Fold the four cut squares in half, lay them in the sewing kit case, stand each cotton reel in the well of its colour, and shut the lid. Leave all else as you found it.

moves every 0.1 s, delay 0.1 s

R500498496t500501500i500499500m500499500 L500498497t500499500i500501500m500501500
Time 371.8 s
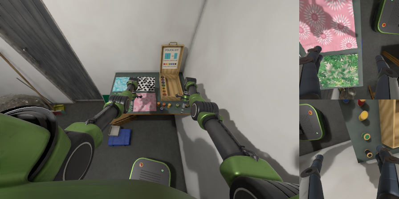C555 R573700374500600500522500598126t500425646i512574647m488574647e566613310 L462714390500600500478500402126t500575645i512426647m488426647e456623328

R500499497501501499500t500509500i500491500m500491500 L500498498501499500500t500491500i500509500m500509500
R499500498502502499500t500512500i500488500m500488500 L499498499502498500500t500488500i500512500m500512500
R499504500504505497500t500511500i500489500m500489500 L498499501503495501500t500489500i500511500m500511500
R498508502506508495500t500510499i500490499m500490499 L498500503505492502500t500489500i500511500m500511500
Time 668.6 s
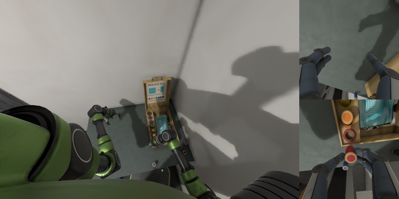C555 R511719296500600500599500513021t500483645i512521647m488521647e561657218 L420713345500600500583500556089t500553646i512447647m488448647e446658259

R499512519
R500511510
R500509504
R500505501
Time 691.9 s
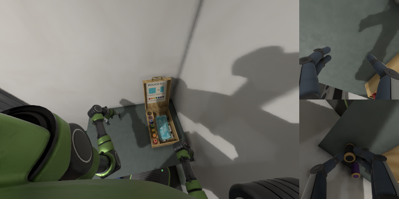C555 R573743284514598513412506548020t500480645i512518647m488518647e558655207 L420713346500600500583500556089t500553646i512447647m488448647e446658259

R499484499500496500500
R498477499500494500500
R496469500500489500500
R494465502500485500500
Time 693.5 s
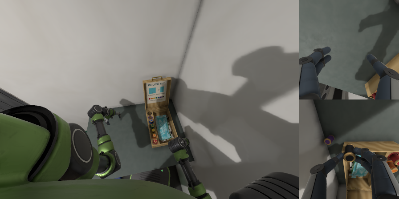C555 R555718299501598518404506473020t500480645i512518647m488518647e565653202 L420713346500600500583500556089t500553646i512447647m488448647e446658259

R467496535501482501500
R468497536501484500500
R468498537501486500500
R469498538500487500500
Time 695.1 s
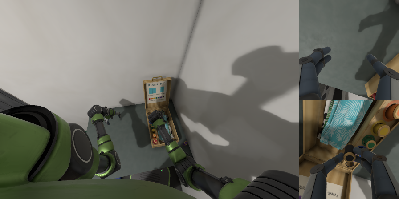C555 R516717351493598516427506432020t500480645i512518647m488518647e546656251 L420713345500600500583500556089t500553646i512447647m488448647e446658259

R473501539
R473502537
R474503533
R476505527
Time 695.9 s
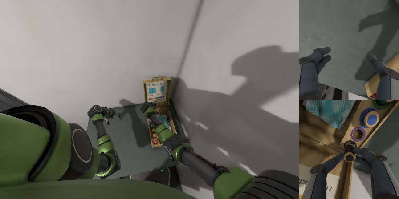C555 R501721371492598517429506430020t500480645i512518647m488518647e532644275 L420713345500600500583500556089t500553646i512447647m488448647e446658258

R500505500
Ri500491496m500491497
hold
hold
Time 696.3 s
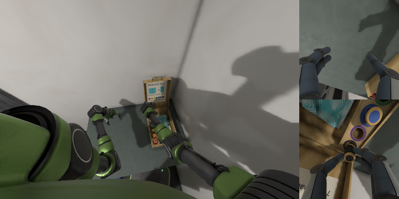C555 R500723372492598517429506430020t500480645i512518647m488518647e531642278 L420713345500600500583500556089t500553646i512447647m488448647e446658259

hold
hold
hold
R501498498
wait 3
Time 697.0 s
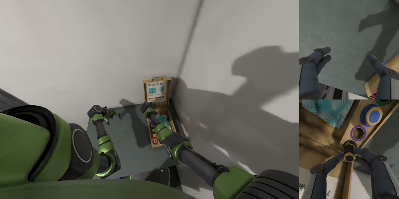C555 R500723372492598517429506430020t500480645i512518646m488518647e531643277 L420713345500600500583500556089t500553646i512447647m488448647e446658259

R501500499
R500501499
R500503500
R500505499
R501507499
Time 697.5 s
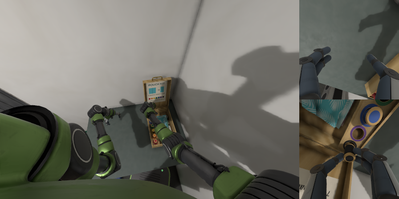C555 R500724372492598517429506430020t500480645i512518646m488518647e531642278 L420713345500600500583500556089t500553646i512447647m488448647e446658259

R501508498
R501508499
R501508498
R501507499
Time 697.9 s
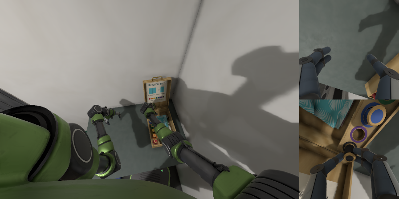C555 R500726372492598517429506430020t500480645i512518646m488518647e530641279 L420713345500600500583500556089t500553646i512447647m488448647e446658259

R501506499
hold
hold
hold
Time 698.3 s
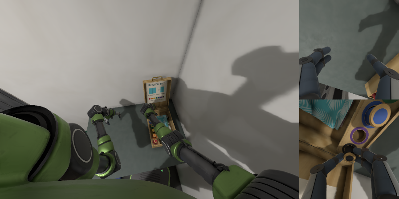C555 R500729372492598517429506430020t500480645i512518646m488518647e529640280 L420713345500600500583500556089t500553646i512447647m488448647e446658259

hold
Rt500505499i500496499m500495499
Rt500501500i500499500m500499500
Rt500499500i500502500m500502500
Rt500497500i500503500m500503500
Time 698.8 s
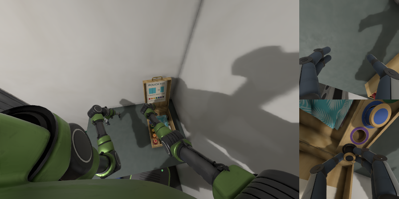C555 R500729372492598517429506430022t500479645i512519647m488519647e529640280 L420713345500600500583500556089t500553646i512447647m488448647e446658259

Rt500496500i500504500m500504500
Rt500492500i500508500m500509500
Ri500508500
Rm500506499
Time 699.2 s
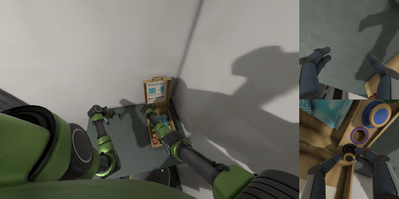C555 R500729372492598517429506430034t500473645i512525647m488525647e529640280 L420713345500600500583500556089t500553646i512447647m488448647e446658259

hold
Rt500499500
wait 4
R501497499
R501492498
R502484497
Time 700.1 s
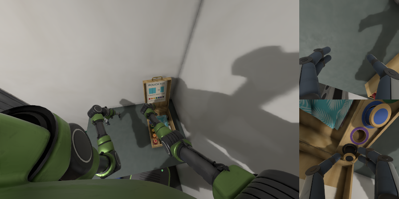C555 R500729372492598517429506430042t500470645i512529647m488529646e530640280 L420713345500600500583500556089t500553646i512447647m488448647e446658259

R505474496
R514471490
R527476482500502500500
R537485475500506501500
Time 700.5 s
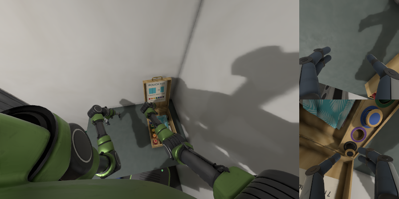C555 R501723371492598517429506430042t500470645i512529647m488529646e532644276 L420713345500600500583500556089t500553646i512447647m488448647e446658258

R542493473499512503500
R542497474499517505500
R539500477499520505500
R536501479500522505500
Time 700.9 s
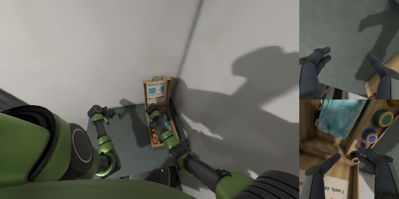C555 R514718363491598517421503438042t500470645i512529647m488529646e540651265 L420713345500600500583500556089t500553646i512447647m488448647e446658259

R534501480500522505500
R534501479500522505500
R535502477500522504500
R535503476500522504500
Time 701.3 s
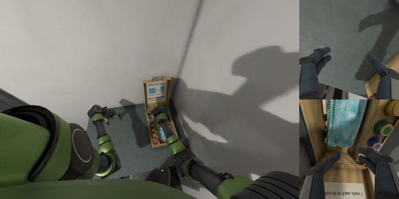C555 R525719357489597520408498460042t500470645i512529647m488529646e546654258 L420713345500600500583500556089t500553646i512447647m488448647e446658259

R535504475500522503500
R535504475500522503500
R534505474500522503500
R533505473501522502500
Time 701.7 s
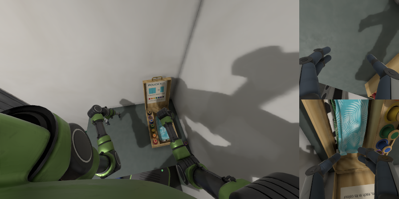C555 R537720349490597522401494484042t500470645i512529647m488529646e549656251 L420713345500600500583500556089t500553646i512447647m488448647e446658259

R532504473501522502500
R532504471501522501500
R531503470500523501500
R531502469500523500500
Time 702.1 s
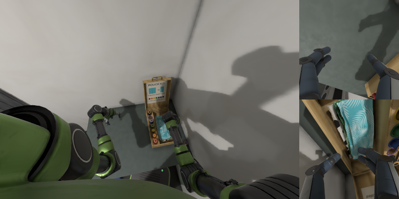C555 R547722341494597526401491509042t500470645i512529647m488529646e553657244 L420713345500600500583500556089t500553646i512447647m488448647e446658259

R530502468501522500500
R530502467501522500500
R529503467501522500500
R528503466501522500500
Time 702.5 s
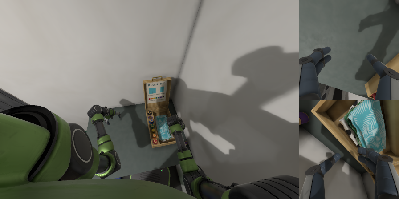C555 R557723330500596527407490534042t500470645i512529647m488529646e555658236 L420713345500600500583500556089t500553646i512447647m488448647e446658259

R527504464501522499500
R526504463501523498500
R525505462500523498500
R524507462500522498500
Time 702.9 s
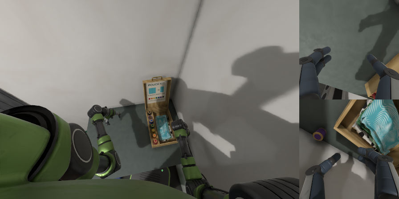C555 R567724319508596527418490557042t500470645i512529647m488529646e556658228 L420713345500600500583500556089t500553646i512447647m488448647e446658259

R523508462500522498500
R522513465500520497500
R521521472500516498500
R517529481500510498500
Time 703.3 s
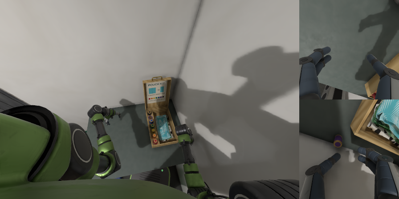C555 R575727307517596525435492576042t500470645i512529647m488529646e556658221 L420713345500600500583500556089t500553646i512447647m488448647e446658259

R512533489
R506532495
R502528498500501500500
R500521499
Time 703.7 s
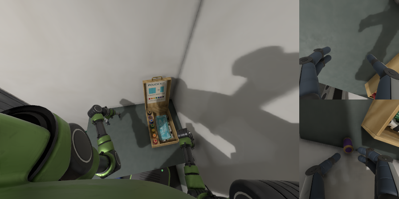C555 R579737302520595523442493581042t500470645i512529647m488529646e555658221 L420713346500600500583500556089t500553646i512447647m488448647e446658259

R500514499
R500508499
hold
hold
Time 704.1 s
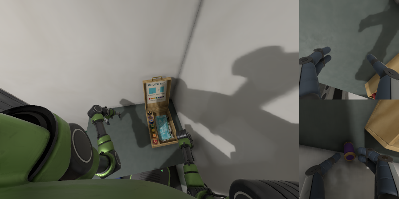C555 R579743302520595523442493581042t500470645i512529647m488529646e555658223 L420713345500600500583500556089t500553646i512447647m488448647e446658259

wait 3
R500500499
hold
hold
Rt500505500i500495500m500496500
hold
Rt500505500i500495500m500496500
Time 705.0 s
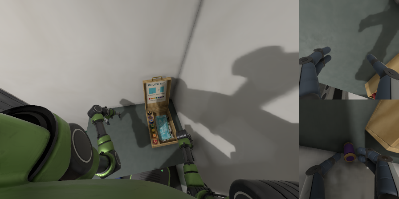C555 R579743302520595523442493581038t500472645i512527647m488528646e555658223 L420713345500600500583500556089t500553646i512447647m488448647e446658259

R500500499t500505500i500495500m500496500
Rt500505500i500495500m500496500
Rt500505500i500495500m500496500
Rt500505500i500495500m500496500
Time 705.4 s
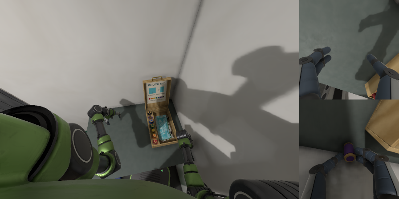C555 R579743302520595523442493581028t500478645i512522647m488523646e555658223 L420713345500600500583500556089t500553646i512447647m488448647e446658259

Rt500505500i500495500m500496500
Rt500499500i500500499m500496500
Rt500504498i500497498m500498499
Rt500508497i500494498m500496499
Rt500511496i500493498m500495498
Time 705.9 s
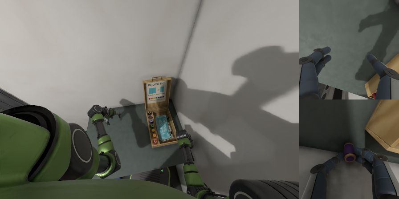C555 R579743302520595523442493581023t500480646i512519646m488520647e555658223 L420713345500600500583500556089t500553646i512447647m488448647e446658259

Rt500508498i500494499
Rt500507498
hold
hold
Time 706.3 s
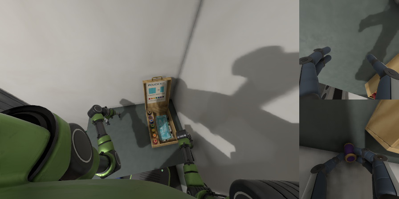C555 R579743302520595523442493581021t500482645i512519646m488520646e555658223 L420713345500600500583500556089t500553646i512447647m488448647e446658259

R500496499
R500492499
R499484499
R498477498500499500500
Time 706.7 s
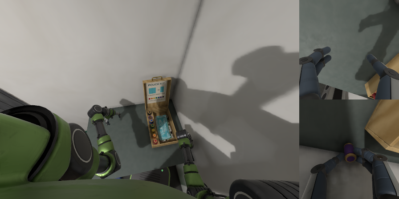C555 R579742302520595523442493581021t500481645i512519647m488520646e555658223 L420713345500600500583500556089t500553646i512447647m488448647e446658259

R494469495500498500500
R490463492500495500500
R484462488500489500500
R480464487500484500500t500508497i500493498m500494498
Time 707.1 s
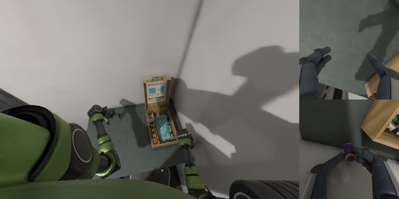C555 R578733301520595523440493580021t500481645i512519647m488520646e555657219 L420713345500600500583500556089t500553646i512447647m488448647e446658259

R476470489500481500500t500509497i500492498m500493498
R475475493500479500500t500510496i500491497
R475481498500478500500
R475485501500478500500m500492498
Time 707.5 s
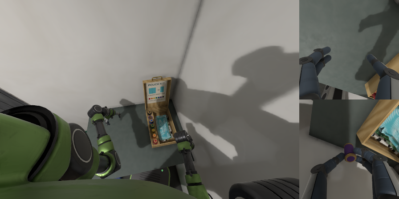C555 R570723298515595526426493567021t500482645i512519647m488520646e558656210 L420713346500600500583500556089t500553646i512447647m488448647e446658259

R475489503500478500500t500509497
R475491506500478500500
R473494510500478500500
R471496515500478501500
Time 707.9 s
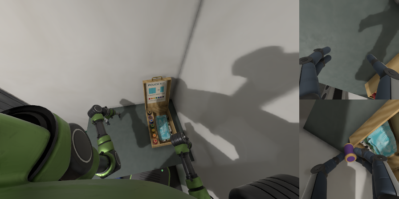C555 R562718299508595529411494546020t500482645i512519647m488520646e561655207 L420713346500600500583500556089t500553646i512447647m488448647e446658259

R469497522500478501500
R468497528500478501500
R468497533500479500500
R468498535501480500500
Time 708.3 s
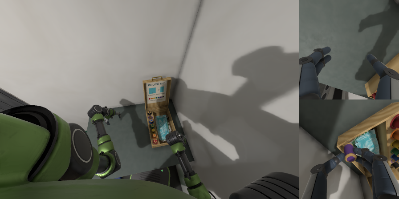C555 R551717306500595530403493522020t500482645i512519647m488520646e562656212 L420713346500600500583500556089t500553646i512447647m488448647e446658259

R469498537501481500500
R471499537500482500500
R472499539500482500500
R474499540500483501500
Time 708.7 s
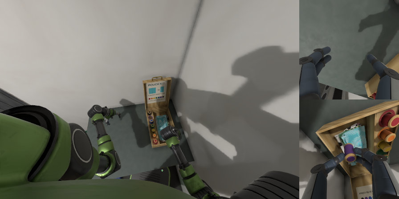C555 R541717318494595529400494500020t500482645i512519647m488520646e559658222 L420713346500600500583500556089t500553646i512447647m488448647e446658259

R476499541501483501500
R478499542501484501500
R479499543501485500500
R478499543500486500500
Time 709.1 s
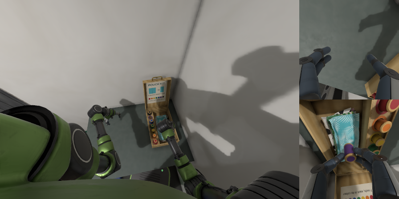C555 R533717330488595528402493483020t500482645i512519647m488520646e555658233 L420713345500600500583500556089t500553646i512447647m488448647e446658259

R477499542500488500500
R475499541500490500500
R473499539501492500500
R471500537501494500500
